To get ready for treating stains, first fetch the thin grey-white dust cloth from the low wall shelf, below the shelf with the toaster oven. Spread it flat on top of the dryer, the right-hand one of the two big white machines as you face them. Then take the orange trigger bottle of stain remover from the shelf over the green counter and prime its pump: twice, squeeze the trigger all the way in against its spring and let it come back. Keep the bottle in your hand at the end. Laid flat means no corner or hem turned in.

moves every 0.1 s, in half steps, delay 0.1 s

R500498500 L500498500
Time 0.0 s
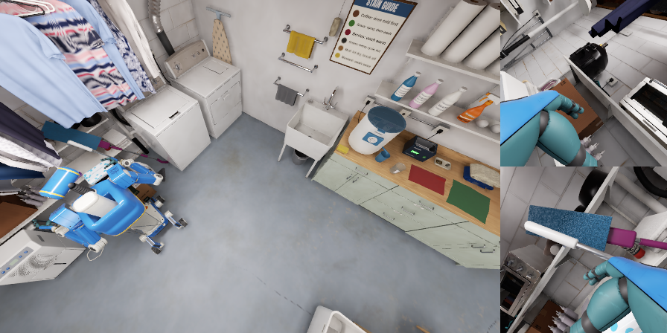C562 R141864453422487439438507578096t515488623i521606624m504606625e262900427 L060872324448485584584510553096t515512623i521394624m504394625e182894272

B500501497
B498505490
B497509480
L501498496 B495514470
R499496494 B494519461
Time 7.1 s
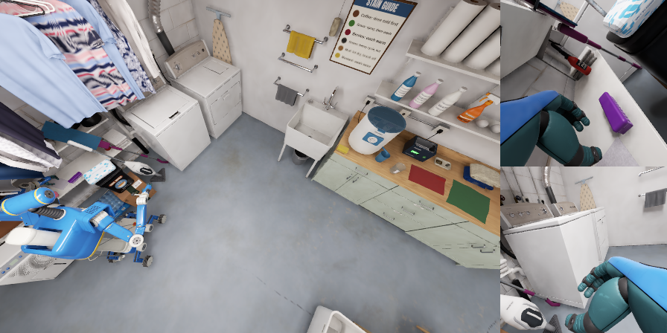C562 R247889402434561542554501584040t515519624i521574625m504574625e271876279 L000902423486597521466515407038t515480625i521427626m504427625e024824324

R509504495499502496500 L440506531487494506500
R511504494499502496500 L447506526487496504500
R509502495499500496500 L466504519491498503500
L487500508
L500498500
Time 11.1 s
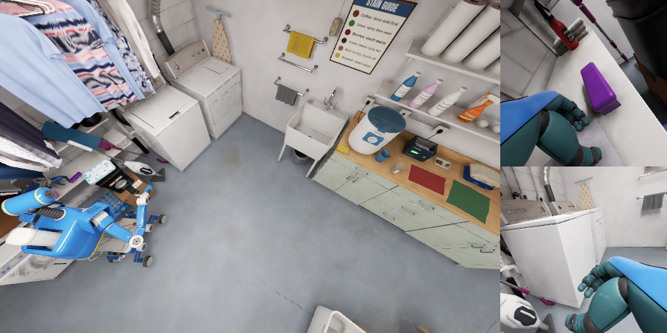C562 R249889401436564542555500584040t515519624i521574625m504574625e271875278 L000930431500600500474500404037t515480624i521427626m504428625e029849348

Li500506500m500505500
Lt500495500i500507500m500505500
Li500507500m500505500
Lt500495500i500507499m500505500
Lt501495500i500508499m500505500
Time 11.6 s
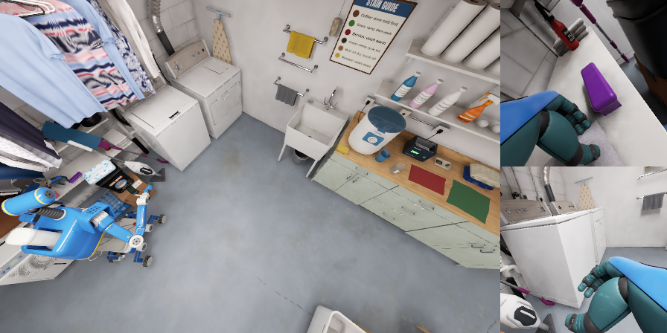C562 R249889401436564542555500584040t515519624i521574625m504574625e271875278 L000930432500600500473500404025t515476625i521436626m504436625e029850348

Lt501494500i500507500m500505500
Lt501494500i500505500m500505500
Lt500499500i500506500m500505500
Li500506500m500505500
Li500506500m500505500
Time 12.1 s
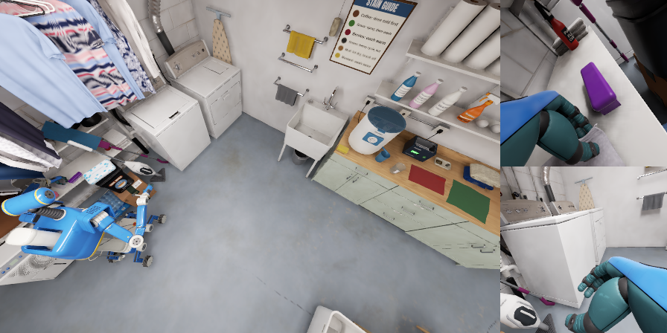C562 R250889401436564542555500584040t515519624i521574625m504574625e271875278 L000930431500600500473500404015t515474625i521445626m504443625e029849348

Li500507499m500505500
Li500507498m500505500
Lm500505500
Lm500505500
Lt501492499m500501499
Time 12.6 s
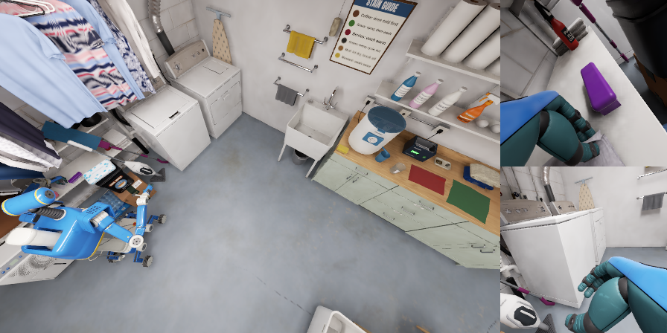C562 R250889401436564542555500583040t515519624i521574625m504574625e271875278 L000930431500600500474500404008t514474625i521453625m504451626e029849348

Lt502484497i499507498m500502498
Lt502477494i498511495m500504497
Lt502477493i498513494m500506497
Lt502478493m501507497
hold
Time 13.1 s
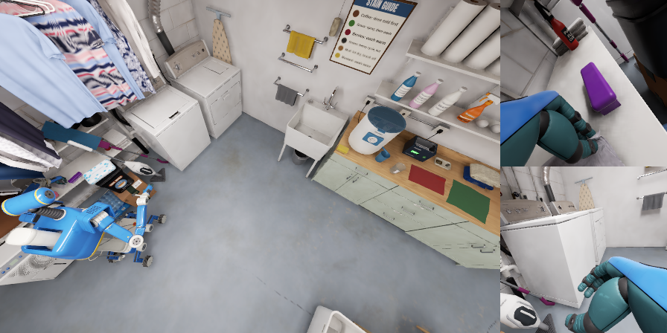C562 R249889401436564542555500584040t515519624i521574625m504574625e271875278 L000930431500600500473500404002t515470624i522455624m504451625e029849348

Lm501507497
hold
Lt502477493
hold
L500504498
L500494498m500507497
L500478498
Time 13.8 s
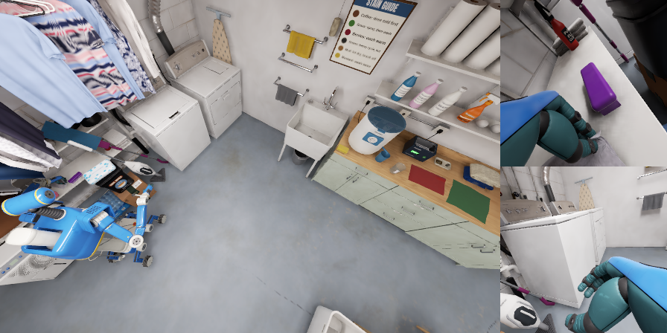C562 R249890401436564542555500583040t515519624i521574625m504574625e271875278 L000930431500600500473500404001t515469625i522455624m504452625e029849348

R500498500 L500462498
L500444498504500503500t502477493m501507497
L503434496505500507500
L503426496508500512500t503476492
L503422496508500512500
